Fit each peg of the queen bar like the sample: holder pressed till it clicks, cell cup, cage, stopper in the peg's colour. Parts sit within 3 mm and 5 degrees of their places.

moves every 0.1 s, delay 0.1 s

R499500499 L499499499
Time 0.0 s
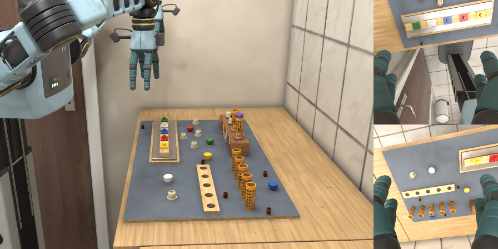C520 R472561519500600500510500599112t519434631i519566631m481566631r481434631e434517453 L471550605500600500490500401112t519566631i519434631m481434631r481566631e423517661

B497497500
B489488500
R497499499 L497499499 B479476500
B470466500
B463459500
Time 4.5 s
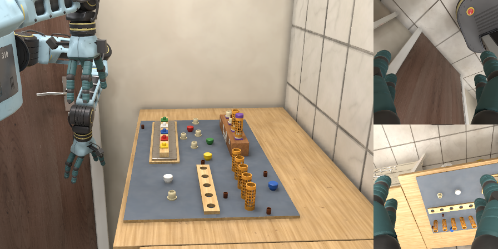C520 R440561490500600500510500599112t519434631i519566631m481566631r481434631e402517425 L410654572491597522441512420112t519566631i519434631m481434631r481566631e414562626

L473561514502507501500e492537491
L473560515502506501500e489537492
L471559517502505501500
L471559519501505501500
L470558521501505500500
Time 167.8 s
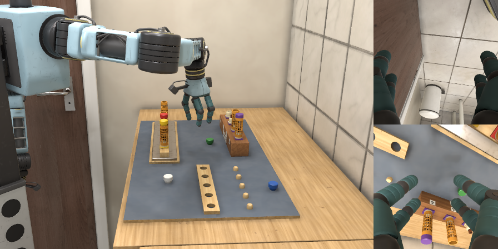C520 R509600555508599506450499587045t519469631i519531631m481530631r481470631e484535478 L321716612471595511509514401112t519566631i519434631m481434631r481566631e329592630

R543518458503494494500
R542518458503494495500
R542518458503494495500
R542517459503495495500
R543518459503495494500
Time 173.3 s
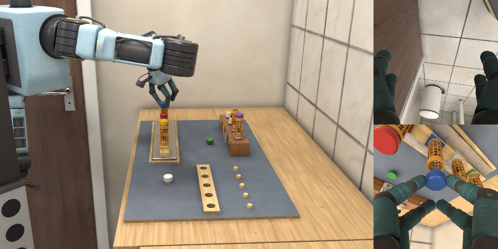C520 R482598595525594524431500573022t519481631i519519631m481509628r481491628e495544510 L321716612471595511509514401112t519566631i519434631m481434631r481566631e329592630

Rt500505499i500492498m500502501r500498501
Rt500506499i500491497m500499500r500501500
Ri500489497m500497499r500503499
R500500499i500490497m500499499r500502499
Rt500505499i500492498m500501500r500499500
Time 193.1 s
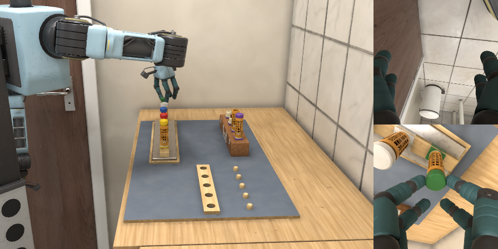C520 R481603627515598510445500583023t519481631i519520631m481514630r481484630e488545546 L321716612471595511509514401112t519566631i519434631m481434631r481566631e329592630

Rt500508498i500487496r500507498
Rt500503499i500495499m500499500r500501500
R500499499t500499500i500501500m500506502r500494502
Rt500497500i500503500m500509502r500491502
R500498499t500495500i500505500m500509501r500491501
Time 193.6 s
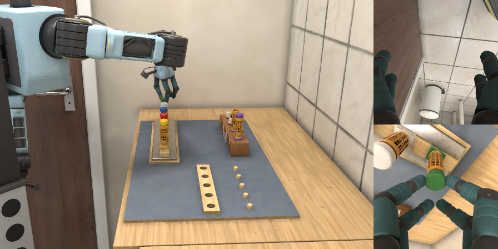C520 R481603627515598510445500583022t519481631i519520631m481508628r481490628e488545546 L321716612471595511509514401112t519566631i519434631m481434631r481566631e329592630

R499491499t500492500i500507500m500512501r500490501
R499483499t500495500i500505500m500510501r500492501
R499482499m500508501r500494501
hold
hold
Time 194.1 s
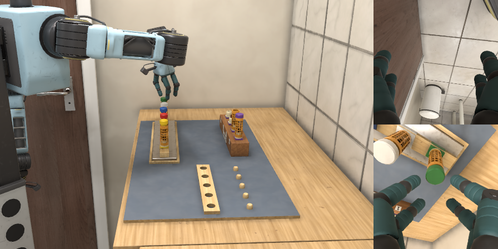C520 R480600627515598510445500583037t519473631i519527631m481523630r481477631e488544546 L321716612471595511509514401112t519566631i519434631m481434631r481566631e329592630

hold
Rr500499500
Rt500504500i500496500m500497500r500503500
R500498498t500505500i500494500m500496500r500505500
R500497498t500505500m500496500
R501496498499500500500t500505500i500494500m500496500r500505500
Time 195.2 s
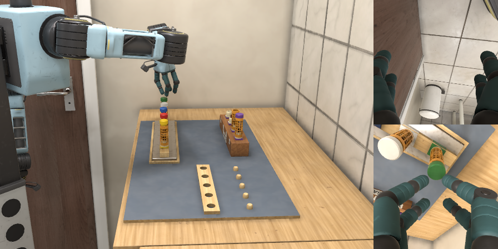C520 R481597627515599509445501583016t519484631i519516631m481518631r481484631e488543547 L321716612471595511509514401112t519566631i519434631m481434631r481566631e329592630

Rt500505500m500494500r500505500
Rt500503500m500494500
Rt500507497i500489495m500489496r500510496
Rt500501500i500500499m500498500r500501500
Ri500502501
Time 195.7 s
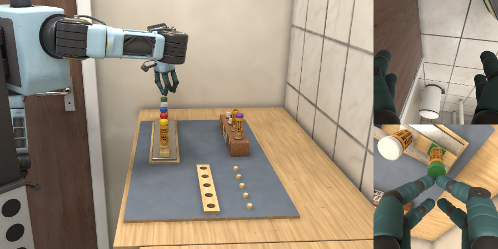C520 R481597627515599509445501583000t519492630i519506630m481508630r481493630e488543547 L321716612471595511509514401112t519566631i519434631m481434631r481566631e329592630

Rt500498501
R499503499i500502501
R499507499
R500510498
R500511498
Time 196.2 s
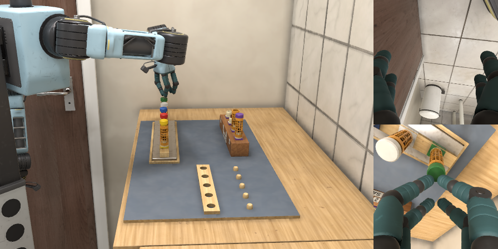C520 R481599627515599509445501583003t519490631i519510631m481510631r481491631e488543547 L321716612471595511509514401112t519566631i519434631m481434631r481566631e329592630

R500511498
R501512499
R501510499
hold
R501504499t500499501
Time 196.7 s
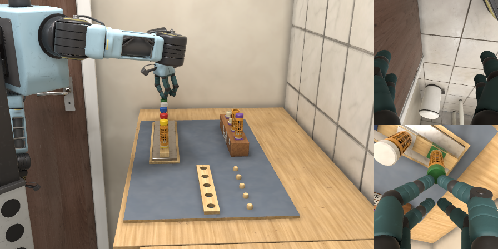C520 R481601627514599509445500583003t519491630i519510630m481510631r481491631e488545547 L321716612471595511509514401112t519566631i519434631m481434631r481566631e329592630

R501497499
R500491499
R500487499t500498501i500501501
R498488498t500499500
Rt500500499i500499500
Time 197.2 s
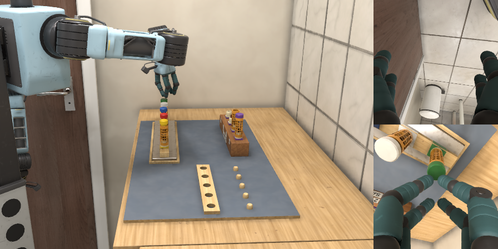C520 R481598627514599509445501583005t519489632i519511631m481510631r481491631e488544547 L321716612471595511509514401112t519566631i519434631m481434631r481566631e329592630

R499497499t500501500i500499500
hold
hold
R500500491
R500499481
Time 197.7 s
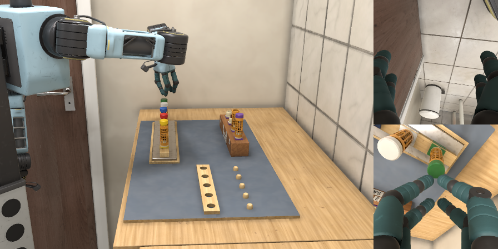C520 R481597627515599509445501583004t519490631i519510631m481510631r481491631e488543547 L321716612471595511509514401112t519566631i519434631m481434631r481566631e329592630

R501499467501500500500
R502499460
R502500461
R502501469
R501504482
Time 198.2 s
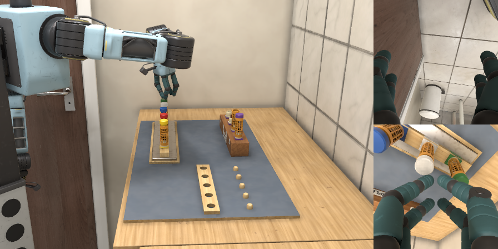C520 R481597615515598510444499583003t519490631i519510631m481510631r481490631e493544535 L321716612471595511509514401112t519566631i519434631m481434631r481566631e329592630

R500508492e502498493
R500511498e500500500
R500511499
R500511499
R500512499
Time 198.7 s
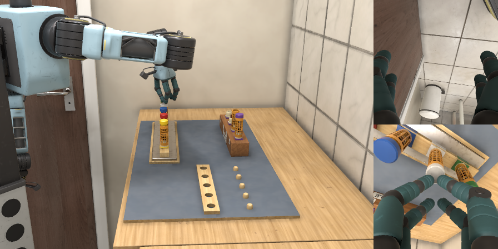C520 R482600611514598510445500583003t519491631i519509631m481510631r481490631e494544531 L321716612471595511509514401112t519566631i519434631m481434631r481566631e329592630

Rt500499500i500501500
R501509499
R501503499
R500496499t500498501i500501501
R500490499
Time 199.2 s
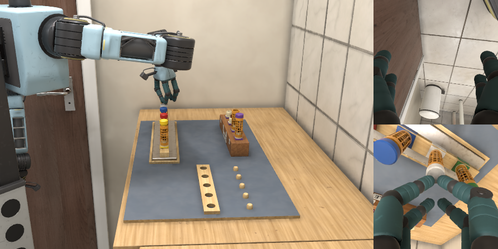C520 R482601611514599509445500583002t519491630i519510630m481510631r481490631e494544531 L321716612471595511509514401112t519566631i519434631m481434631r481566631e330592630

R499487499t500498501
R498489498
R498494499t500501500
Rt500501500
hold
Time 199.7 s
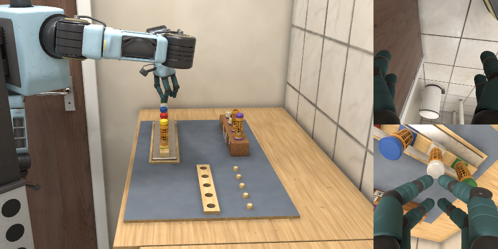C520 R482597610514598510445500583005t519489631i519511631m481510631r481490631e494543531 L321716612471595511509514401112t519566631i519434631m481434631r481566631e329592630

hold
R500499490i500499500
R500499480
R501499467
R501500460
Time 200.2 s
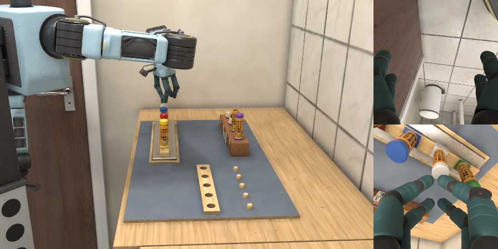C520 R482597608514598510445500583004t519490631i519510631m481510631r481490631e494543529 L321716612471595511509514401112t519566631i519434631m481434631r481566631e329592630

R501500461
R501501469
R501504482
R500508492
R500511498
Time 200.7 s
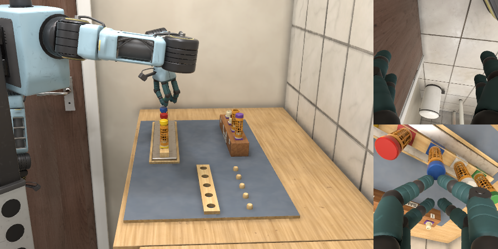C520 R483598594514598510445499583003t519490631i519510631m481510631r481490631e496543515 L321716612471595511509514401112t519566631i519434631m481434631r481566631e329592630

R500511499
R500511499
R500511499
hold
R501508499i500503501
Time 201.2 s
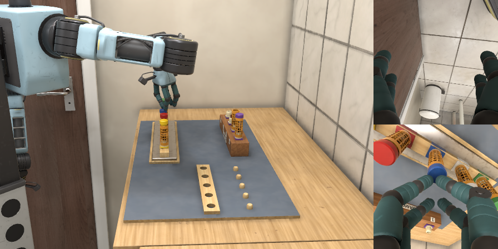C520 R483601594514598510445499583002t519489632i519507629m481510631r481490631e495544515 L321716612471595511509514401112t519566631i519434631m481434631r481566631e329592630

R501501499i500504502
R501494499t500502499i500505503
R500489499
R499486499i500504503
R498489499i500500501
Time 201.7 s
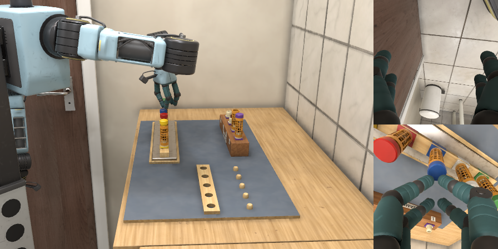C520 R483599594514599510445500583004t519491631i519511632m481510631r481490631e496544515 L321716612471595511509514401112t519566631i519434631m481434631r481566631e329592630

Rt500499500i500499499
Ri500498499
hold
hold
R499499491
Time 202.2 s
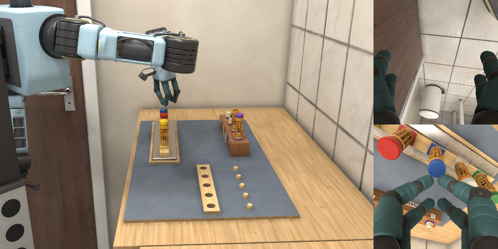C520 R483597594514598510445500583004t519490631i519510631m481510631r481490631e496543515 L321716612471595511509514401112t519566631i519434631m481434631r481566631e329592630

R499499481
R500499468
R501500460
R502500461
R501501469
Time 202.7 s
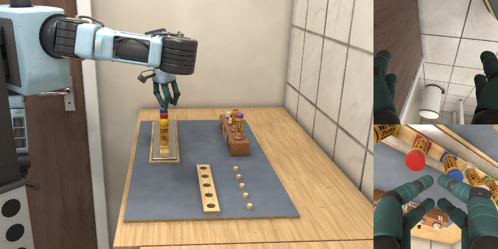C520 R483597586514598510445500583004t519490631i519510631m481510631r481490631e495542506 L321716612471595511509514401112t519566631i519434631m481434631r481566631e329592630

R500504483
R499508493
R499510498
R500511499
R500511499
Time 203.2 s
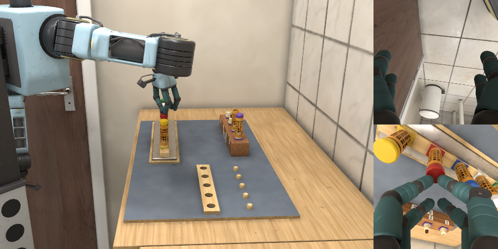C520 R484600578514599510445500583004t519490631i519510631m481510631r481490631e493541498 L321716612471595511509514401112t519566631i519434631m481434631r481566631e329592630

R500512499t500500501
R501511499
R501509499
R501503499
R501496499500500499500i500501501
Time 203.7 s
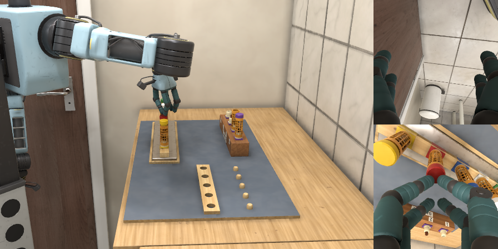C520 R484601577514599510444500583003t518491630i519510631m481510631r481490631e493542498 L321716612471595511509514401112t519566631i519434631m481434631r481566631e330592630

R500491500e501494500
R499487500t500499501
R498489499
Ri500499500
Rt500500499
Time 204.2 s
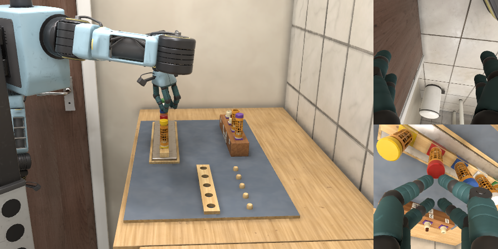C520 R484598578514598510444500583005t518490632i519511631m481510631r481490631e493540498 L321716612471595511509514401112t519566631i519434631m481434631r481566631e329592630

hold
hold
hold
hold
R498499500
hold
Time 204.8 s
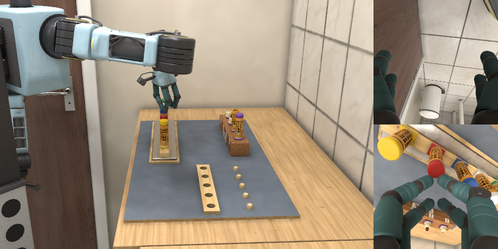C520 R484597577515598510444500583004t518490631i519510631m481510631r481490631e493540498 L321716612471595511509514401112t519566631i519434631m481434631r481566631e329592630

hold
hold
R500500492499500502500
R501501482497500505500
R502501469495500508500
R503502461494500510500
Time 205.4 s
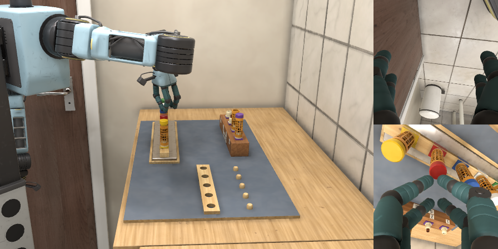C520 R484597576513599508444500583004t518490631i519510631m481510631r481490631e493539496 L321716612471595511509514401112t519566631i519434631m481434631r481566631e329592630

R503501462494500509500
R502502470495500508500
R501505483
R500508493498500502500
R499511498
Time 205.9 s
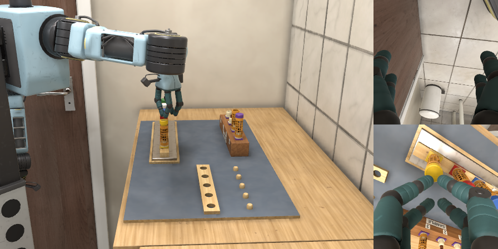C520 R485599562500600501444499583004t518490631i519510631m481510631r481490631e489537485 L321716612471595511509514401112t519566631i519434631m481434631r481566631e329592630

R499511499
R499511499
R500512499
Ri500501500
Rt500501501
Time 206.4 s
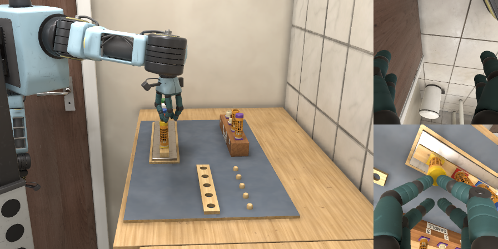C520 R485602561500600500444500583003t518489631i519508630m481510631r481490631e489538485 L321716612471595511509514401112t519566631i519434631m481434631r481566631e329592630

R500501499t500501500i500501501m500497499r500502499
R500494500t500507497i500492497m500487495r500512495
R500489500t500513494i500483492m500479489r500520490
R499486500i500484492m500483491
R497489499t500497502i500506503m500505502r500496502
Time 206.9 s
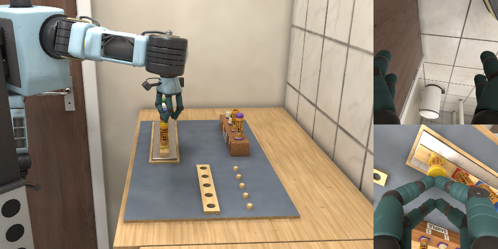C520 R486601561500600500444500583000t518493629i519504629m481505630r481494629e489538485 L321716612471595511509514401112t519566631i519434631m481434631r481566631e329592630

hold
R499498500i500505502m500504501
hold
hold
Rr500499500
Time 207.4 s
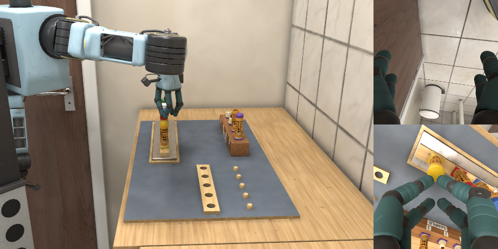C520 R485598561500600500444500583003t518490631i519509631m481510631r481491631e489537485 L321716612471595511509514401112t519566631i519434631m481434631r481566631e329592630

hold
R499494499t500489500i500512500m500511500r500488500
R499484499t500477500i500524500m500523500r500476500
R499469499t500475500i500526500m500526500r500474500
R499454500
